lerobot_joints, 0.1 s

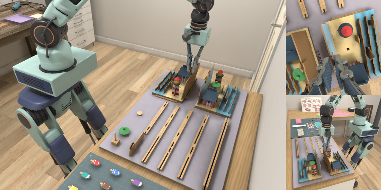R joints -24 41 14 83 -11 58 -50, 506 312 162, -1 0 -100, -100 -1 1, 9. Torso joints 374. Base. Camera 718 -564 662, -37 71 -60, 88 47 1
{"j1.pos": -23.5, "j2.pos": 40.7, "j3.pos": 14.5, "j4.pos": 82.8, "j5.pos": -10.7, "j6.pos": 58.1, "j7.pos": -50.0, "grip.pos": 6, "t1.pos": 373.7, "forward.pos": 0.0, "left.pos": 0.0, "turn_left.pos": 0.0}

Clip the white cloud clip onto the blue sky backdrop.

{"j1.pos": -22.8, "j2.pos": 42.8, "j3.pos": 15.0, "j4.pos": 79.2, "j5.pos": -9.8, "j6.pos": 61.5, "j7.pos": -51.4, "grip.pos": 0, "t1.pos": 373.8, "forward.pos": 0.0, "left.pos": 0.0, "turn_left.pos": 0.0}
